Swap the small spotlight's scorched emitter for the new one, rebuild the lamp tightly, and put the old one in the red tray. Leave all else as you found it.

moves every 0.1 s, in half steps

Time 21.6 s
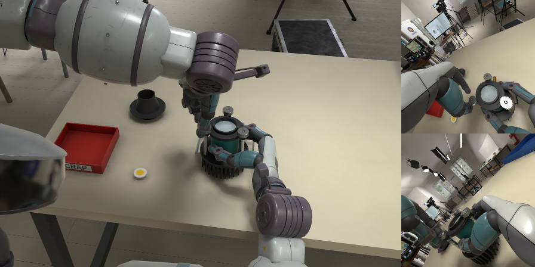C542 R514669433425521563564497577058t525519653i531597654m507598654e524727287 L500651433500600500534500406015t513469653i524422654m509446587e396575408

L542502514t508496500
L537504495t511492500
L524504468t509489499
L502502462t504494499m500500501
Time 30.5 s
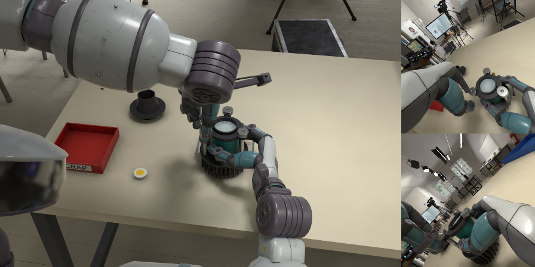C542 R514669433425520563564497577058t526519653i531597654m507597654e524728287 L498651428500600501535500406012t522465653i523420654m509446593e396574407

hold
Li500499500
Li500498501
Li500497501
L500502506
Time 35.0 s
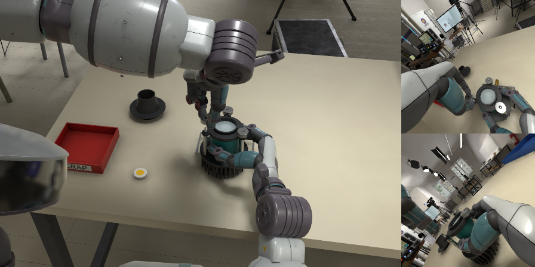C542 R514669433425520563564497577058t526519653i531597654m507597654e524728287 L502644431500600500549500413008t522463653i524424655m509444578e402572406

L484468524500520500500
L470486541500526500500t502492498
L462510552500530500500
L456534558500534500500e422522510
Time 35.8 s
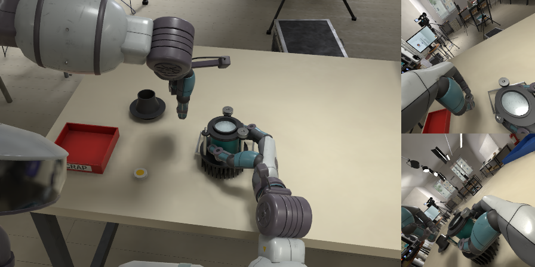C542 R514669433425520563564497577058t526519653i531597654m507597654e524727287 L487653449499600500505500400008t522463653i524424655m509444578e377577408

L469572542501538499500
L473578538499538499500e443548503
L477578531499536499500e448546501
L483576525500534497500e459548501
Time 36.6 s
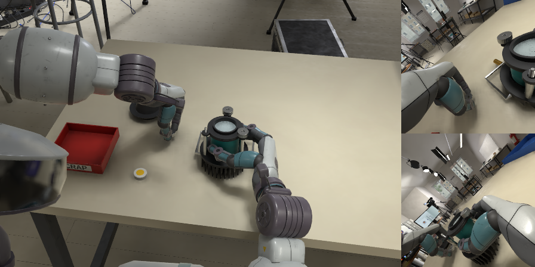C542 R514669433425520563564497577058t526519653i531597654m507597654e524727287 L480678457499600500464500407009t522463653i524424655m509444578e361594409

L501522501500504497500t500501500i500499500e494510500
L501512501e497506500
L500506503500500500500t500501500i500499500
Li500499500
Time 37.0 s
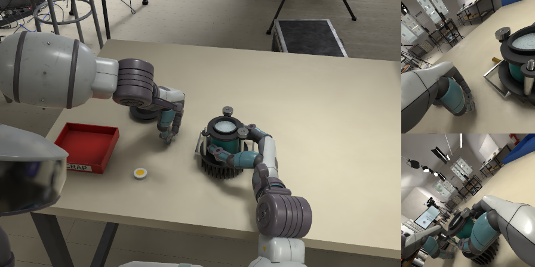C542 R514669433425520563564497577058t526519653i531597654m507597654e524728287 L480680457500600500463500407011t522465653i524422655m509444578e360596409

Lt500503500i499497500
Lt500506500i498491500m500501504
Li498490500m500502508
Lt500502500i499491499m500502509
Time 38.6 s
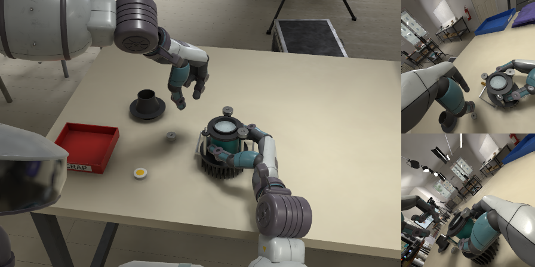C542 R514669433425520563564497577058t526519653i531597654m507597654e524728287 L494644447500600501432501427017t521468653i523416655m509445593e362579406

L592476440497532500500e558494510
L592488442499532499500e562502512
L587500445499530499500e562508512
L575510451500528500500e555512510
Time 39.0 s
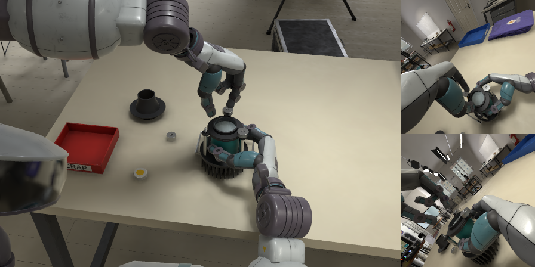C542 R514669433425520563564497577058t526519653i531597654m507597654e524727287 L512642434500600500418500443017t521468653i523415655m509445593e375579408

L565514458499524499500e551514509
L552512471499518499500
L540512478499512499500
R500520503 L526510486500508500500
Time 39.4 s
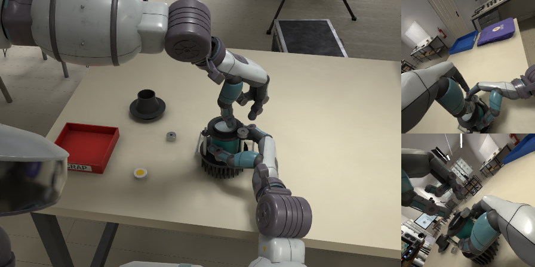C542 R514669433425520563564497577058t526519653i531597654m507597654e524728287 L522644428500600500412500453017t521468653i523415655m509445593e383581409

hold
hold
L501502504
hold
L503506503
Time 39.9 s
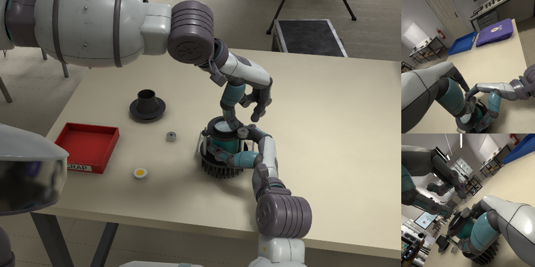C542 R514669433425520563564497577058t526519653i531597654m507597654e524728287 L523644427500600500411500454017t521468653i523415655m509445593e385582410

L500518503
L497532503t500499500i500501500
L499538504t500496500i500504500
L500532503t500492500i501508500
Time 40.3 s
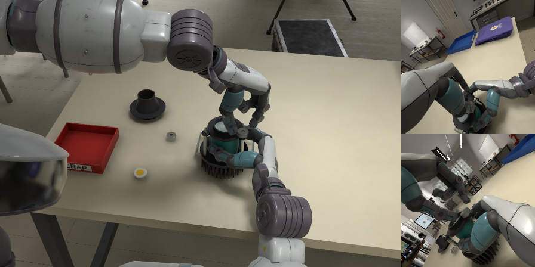C542 R514669433425520563564497577058t526519653i531597654m507597654e524728287 L522649427500600500411500454016t521467653i523417655m509445593e384584410

L501520501t500490500i501510500
L500510503t500497499i500504499m500500499
Lt501491497i501509497m500501496
L501506504t502484495i503517494
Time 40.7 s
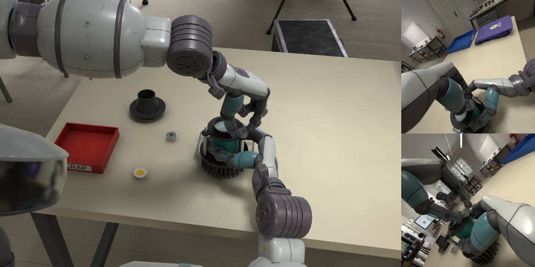C542 R514669433425520563564497577058t526519653i531597654m507597654e524728287 L522651427500600501411500454007t521462652i523422654m509445592e384586411

Lt502482495i503518494m500500496
L501504504500496500500t502482495i503518494m500500496e500488497
L501504504500472500500t502481494i503518494m500500496
L503504503499444501500m500500496
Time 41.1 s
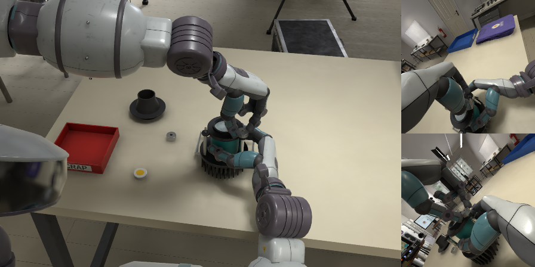C542 R514669433425520563564497577058t526519653i531597654m507597654e524728287 L522651427500600500414500448005t521460652i524423654m509446586e385583410

L503504503500426500500m500500496
L503506503500422500500e555458488
L501504504501422501500m500500496
L501504504501428501500t503486496i502514496m500500498
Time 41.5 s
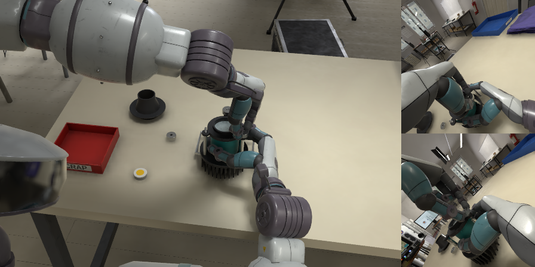C542 R514669433425520563564497577058t526519653i531597654m507597654e524728287 L522651427501600499451500413005t520460652i524423654m509446582e394576408

L501504504501452501500t501495499i501505499m500500501
Lt500501500i500499500
hold
L501504504501506501500
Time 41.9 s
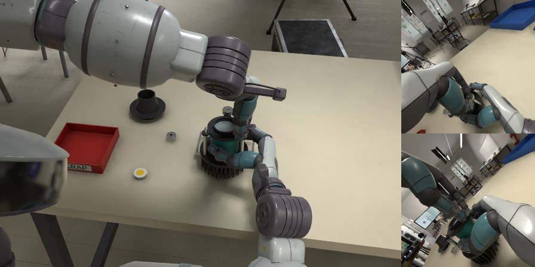C542 R514669433425520563564497577058t526519653i531597654m507597654e524728287 L522651427501600500471500404008t520463653i524422654m509446583e400574407

L503504503501540501500t500500499i499499500e467504504
L504504504500574500500i500499500
L507502513499566499500
L514504520499534499500t500499500
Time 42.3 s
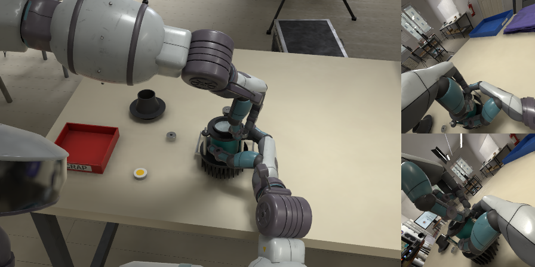C542 R514669433425521563564497577058t526519653i531597654m507597654e524727287 L522651427499600500439500421010t521464652i524421654m509446583e392578409

L528504511t500498500e516508501
L537504497t500494500e530500499
L514506477t503490499e511492497
L482506459t504486498e483488497
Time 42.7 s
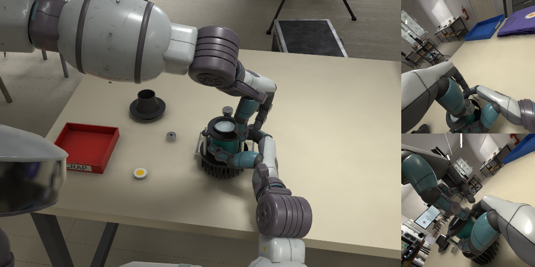C542 R514669433425520563564497577058t526519653i531597654m507597654e524727287 L527651426499600500436500423014t520468653i524421654m509446583e395578408

L463504474t502489498e462490498
L467500507t501500500m500500504
R501522504 L473502530t500505501i499499500m500500506
L469504537
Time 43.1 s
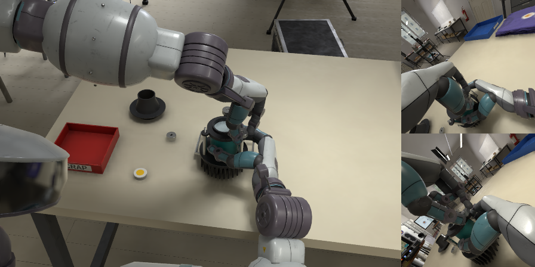C542 R514669433425520563564497577058t526519653i531597654m507597654e524728287 L521651424500600501435501424010t522461652i524416655m509446586e389577409

L484504541i498505499
L515504547i500507499
L537504528e535506502
L538504499t500501500i499500500m500500502e533496499
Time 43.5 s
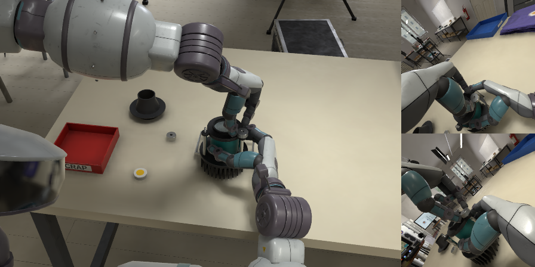C542 R514669433425520563564497577058t526519653i531597654m507597654e524728287 L522651431500600500436500423014t519468653i523421655m509446588e390579409

L535502485i500499500e534494497
L538504482t506495500e537496497
L517506469t509492500i500499500e511492497
L485504456t510487499
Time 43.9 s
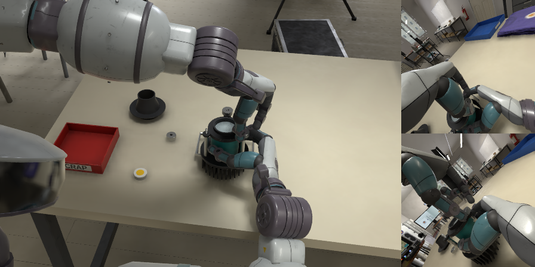C542 R514669433425520563564497577058t526519653i531597654m507597654e524728287 L527651426500600500436500424017t520470654i523420655m509446590e395578408

L465504473
L466502508t500499500m499500501
L472504531t498503500m499500502
L467504535t497503500i499505499
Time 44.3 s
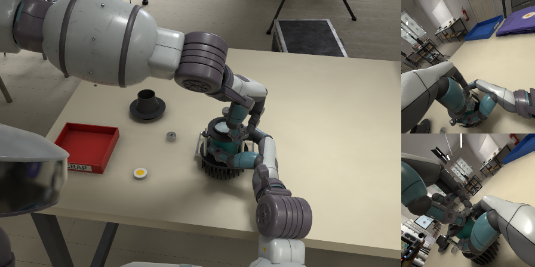C542 R514669433425520563564497577058t526518653i531596654m507597654e524727287 L521651424500600501435501424013t523463653i523414656m508446591e389578409

L487504538i499507499e486500500
L518504544i500508499
L538504530i500503499
L537506500i500499500
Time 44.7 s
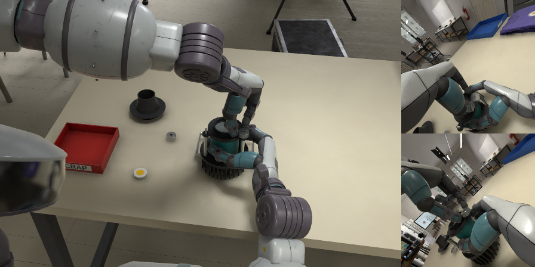C542 R514669433425520563564497577058t526518653i531596654m507597654e524728287 L522651431500600500436500423014t520468653i523421654m508446592e390579409

L533504485
L537504480t505495500
L517504469t508492500e511492497
L485504456t509488499e484484496
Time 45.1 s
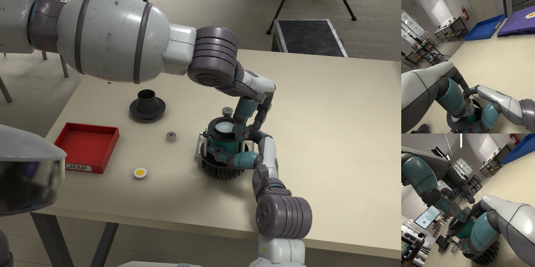C542 R514669433425520563564497577058t526518653i531596654m507597654e524728287 L527651426499600500436500423017t520470654i523419655m508446592e395578409

L465502473t506490499e466486497
L466502508t500499500e466496500
L472504531t498502500
L467504535t497503500
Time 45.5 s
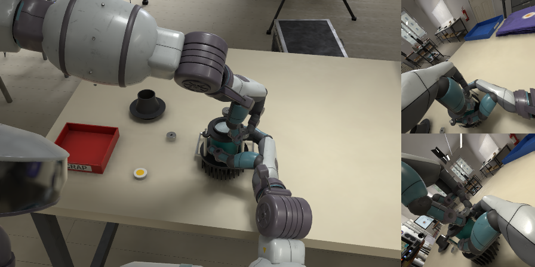C542 R514669433425520563564497577058t526518653i531596654m507596654e524727286 L521651424500600501435501424013t523463653i523414656m508446592e389577408

L479504530i499506499
L501504527t499501500i500507499
L514504520
L511504514i500501500
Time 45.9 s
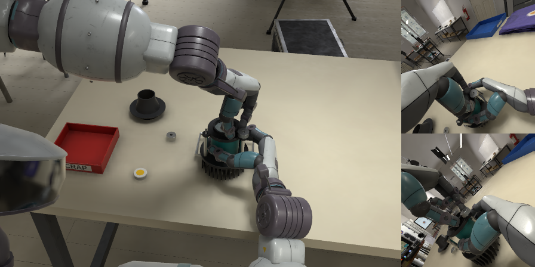C542 R514669433425520563564498577058t526518653i531596654m507597654e524727287 L519651429500600500436500423011t521465653i523420655m508446592e387578409

Li500499500
Li500498500
hold
L504504507
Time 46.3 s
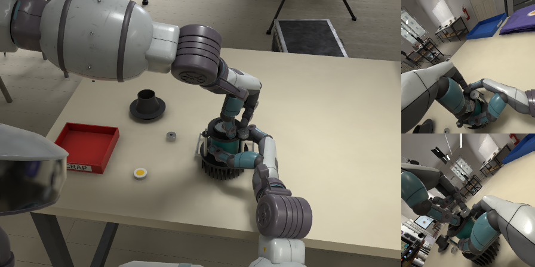C542 R514669433425520563564498577058t526518653i531596654m507597654e524727286 L519651429500600500436500423012t521465653i523419655m508446592e388578409

L514504514
L524504516
L528504500e527498499
L531504486e528494497
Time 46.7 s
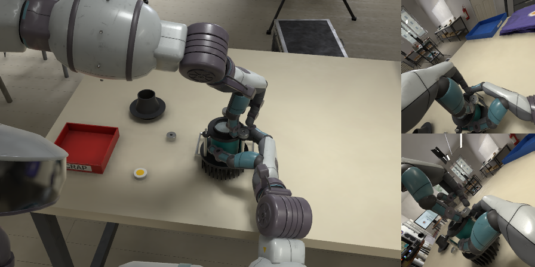C542 R514669433425520563564498577058t526518653i531596654m507597654e524728287 L523651430499600500436500423017t517469653i523419655m508446592e391579409

L537504480e534496497
L530504476t508493500e525494497
L500504460t510489499e500490497
L472504463t507488498e470490498
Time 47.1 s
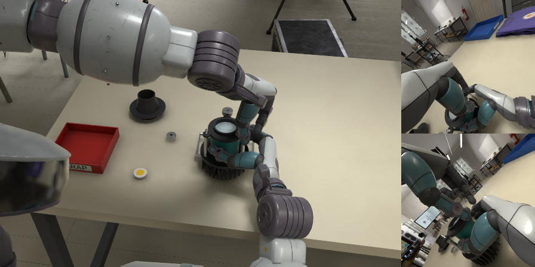C542 R514669433425520563564498577058t526518653i531596654m507597654e524728287 L526651423499600500436500423012t523465653i523419655m508446592e395577408

L462504490t501496499e463496500
L470502521t498501500m500500501e467502501
L470504532t497503501e470504501
L476504535i499506499e476504501
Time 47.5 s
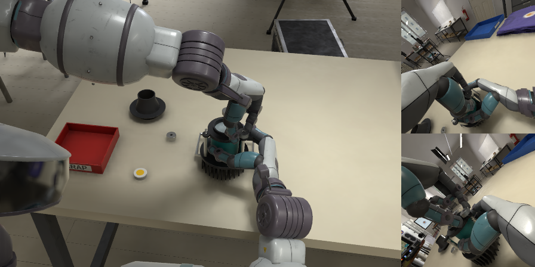C542 R514669433425520563564498577058t526518653i531596654m507596654e524728287 L520651426500600501436500423014t522464653i523414655m508446593e389577409

L500504542i499507499e501504501
L530504538i500506499
L540506514i500501500
L535506490i500499500
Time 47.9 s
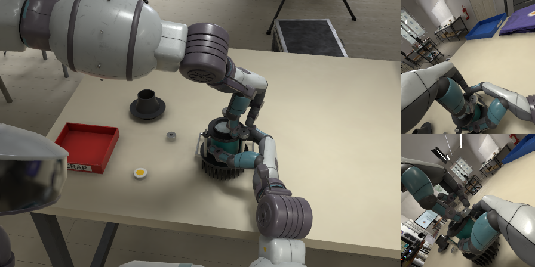C542 R514669433425520563564498577058t526518653i531596654m506596654e524727286 L523651430499600500436500423016t516470654i523420655m508446593e391578409

L537504483
L530504476t508494499
L500504460t510489498e499486496
L470502462t507487498
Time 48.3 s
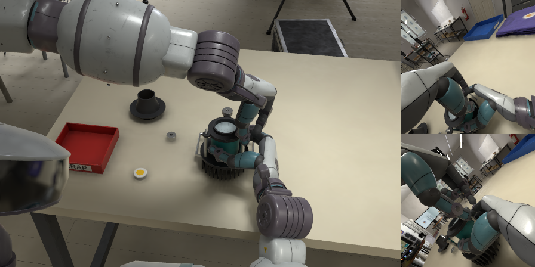C542 R514669433425520563564498577058t526518653i531596654m507596654e524727286 L526651423499600500436500423012t523465653i523419655m508446593e395578408

L462502490t501496499
L470502521t498501500
L472506534t497503501
L476504535i499505499
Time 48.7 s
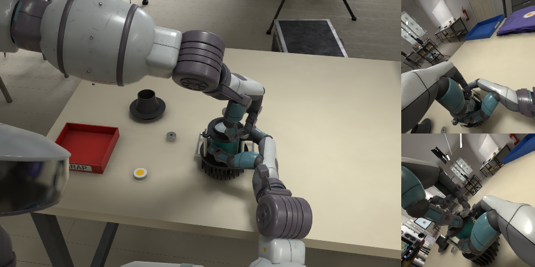C542 R514669433425520563564498577058t526518653i531596654m506596654e524728287 L520651426500600501436500424014t522465653i523415655m508446593e389577409

L500504542i499506499e501506501
L528504540i500505499e527506502
L540506514i500501500e537502500
L535504490i500499500e535498499
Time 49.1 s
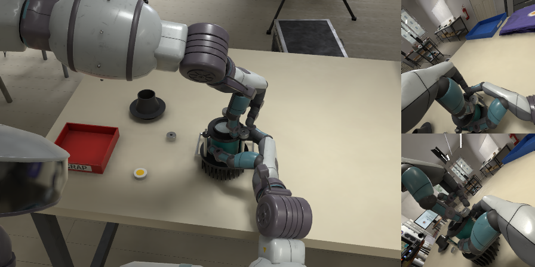C542 R514669433425520563564498577058t526518653i531596654m506596654e524728287 L523651430499600500436500423017t516470654i523420655m508446593e391578409

L537504483t504495499e535500499
L530504476t508493499e525494497
L500504460t510489499
R499522507 L470504462t508487498
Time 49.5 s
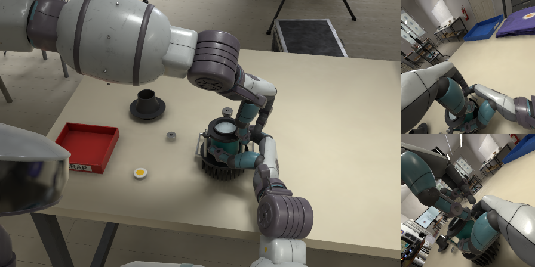C542 R514669433425520563564498577058t526518653i531596654m506596654e524727286 L526651423499600500436500423012t523465653i523419655m508446593e395577408

L462504490t502496499
L470502521t498501500
L472504534t497503501
L476504535i499506499e475500500
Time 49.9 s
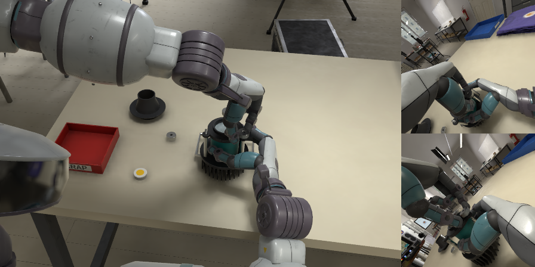C542 R514669433425520563564498577058t526518653i531596654m506596654e524727286 L520651426500600501436500423014t522465653i523414655m508446593e389577409

L501504544e504506501
L528504540i500506499e527506502
L541506516i500501500e535506502
L535504490i500499500e533498499
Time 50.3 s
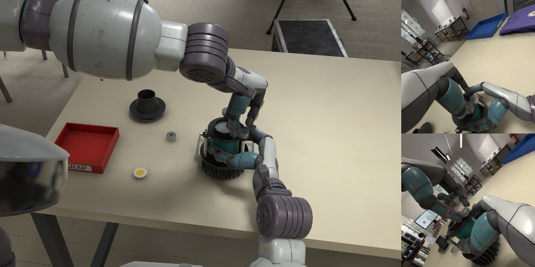C542 R514669433425520563564498577058t526518653i531596654m506596654e524728287 L523651430499600500436500423017t516470654i523420655m508446593e391578409

L537504483e535500499
L530506476t508493499e525494497
L502504462t510489499e497490497
L472504460t508486498e472486497
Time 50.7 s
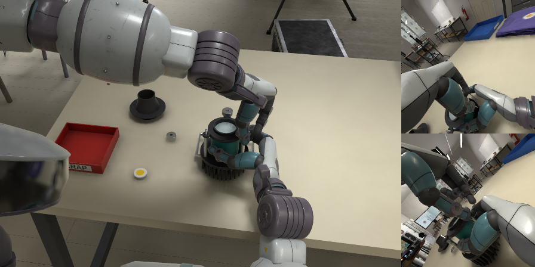C542 R514669433425520563564498577058t526518653i531596654m507596654e524727286 L526651423500600500436500423012t523465653i523419655m508446593e395577408

L462504490t502495499
L469502522t498501500
L472506534t497503501
L474504531
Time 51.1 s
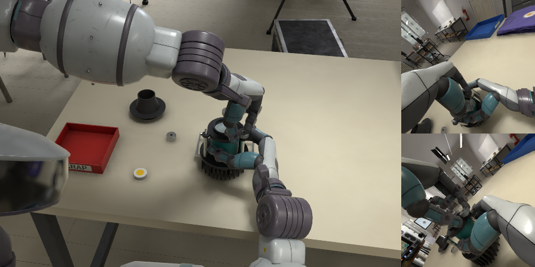C542 R514669433425520563564498577058t526518653i531595654m506596654e524727286 L520651426500600501436500423014t522464653i523415655m508446593e389577408

L491504528i500506499
L508504525
Li500502500
L506504509i500499501
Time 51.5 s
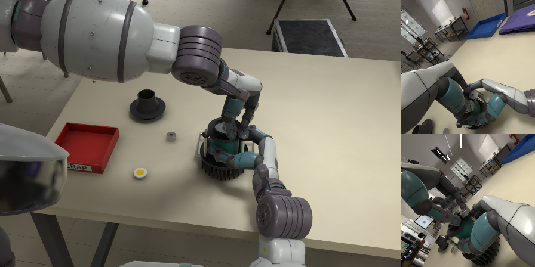C542 R514669433425520563564498577058t526518653i531595654m506596654e524727286 L520651429500600500436500423012t522465653i523420655m508446593e388578409

hold
Li500499500
hold
hold
hold
L503504506
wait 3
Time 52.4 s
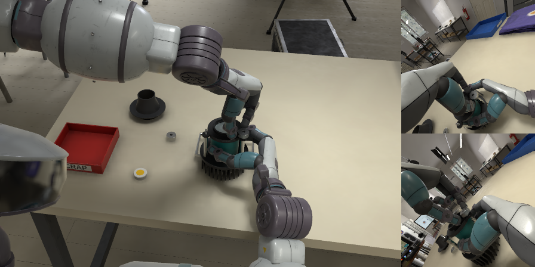C542 R514669433425520563564498577058t526518653i531596654m506596654e524727286 L520651429500600500436500423013t522465653i523419655m508446593e388578409

L511506511
L520506517e517500500
L527506507e521496499
L530504490
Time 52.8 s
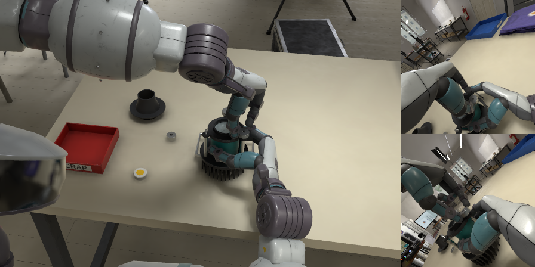C542 R514669433425520563564498577058t526518653i531596654m506596654e524727286 L523651430500600500436500423017t518470654i523419655m508446593e391578409

L535504482t502495499
L538504479t506493499
L511504466t509489499
L478504457t507486498e477488497
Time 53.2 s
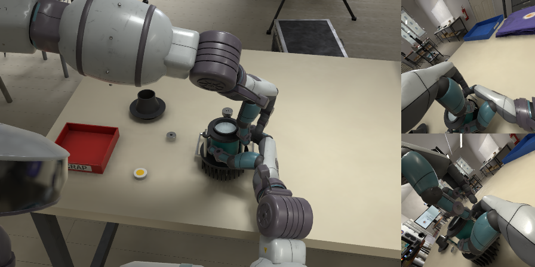C542 R514669433425520563564498577058t526518653i531595654m506596654e524727286 L527652424499600500436500423013t522465653i523419655m508446593e396578409

L462502481t503494499e462490498
L467502513t499501500e466496500
L474504531t498503501e472498500
L473506535i499503499
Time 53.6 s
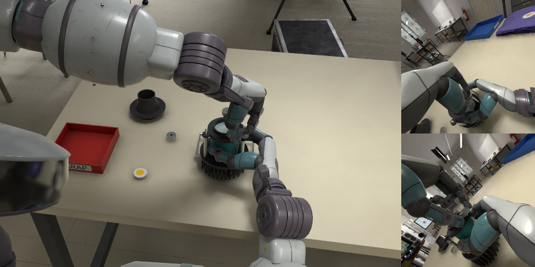C542 R514669433425520563564498577058t527518653i531595654m506596654e524727286 L521651424500600501435500424014t522464653i523414656m508446593e389576408

L493504541t499502500i499506499
L521504544i499507499
L538504524i500503500
L537506497i500499500
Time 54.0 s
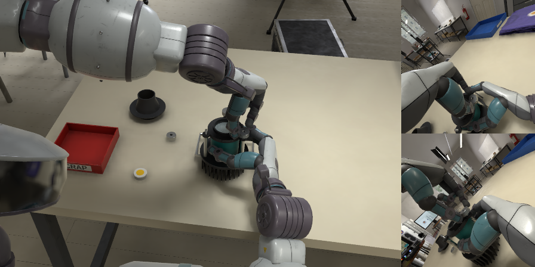C542 R514669433425520563564498577058t526518653i531595654m506596654e524728286 L523651430499600500436500423017t518470653i523420655m508446593e391578409

L535504485t502496500i500499500e534496497
L535504479t506493500e531496497
L509504469t507489499e503490497
L476506459t503488498e477486497
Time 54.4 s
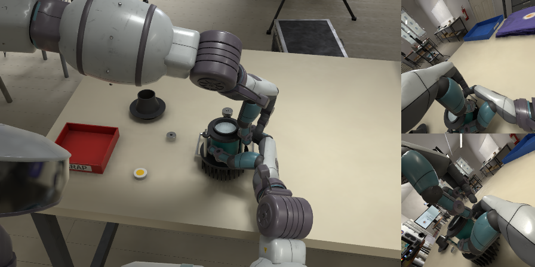C542 R514669433425520563564498577058t526517653i531595654m506596654e524728287 L527651424499600500436500423012t523465653i523419655m508446593e396577408

L459504481t501496499e462490498
L470502513t499501500e470502501
L493504535497504500500e486508503
L506506534499506501500t499501500
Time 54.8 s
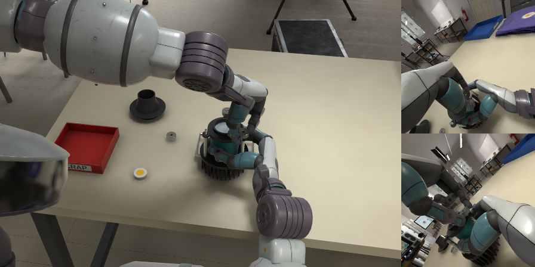C542 R514669433425520563564498577058t526518653i531595654m506596654e524728286 L522651425500600500434500424012t522464653i523417655m508446593e390577408

L507504521500502500500t499497500
L506504509500496500500
L504504504500494500500t499500500i500502500
Lt501496499i501506499m500500498
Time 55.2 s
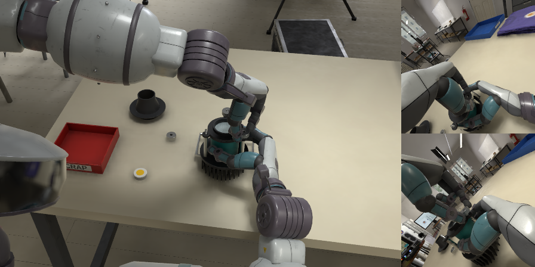C542 R514669433425520563564498577058t526518653i531595654m506596654e524727286 L523651426500600500436500423011t521464653i523420655m508446593e391577409

Lt501491497i501510497m500501496
L501504504500498500500t501488497i501511497
L501502504500484500500m500500496
L501502504500472500500t502488497m500500496
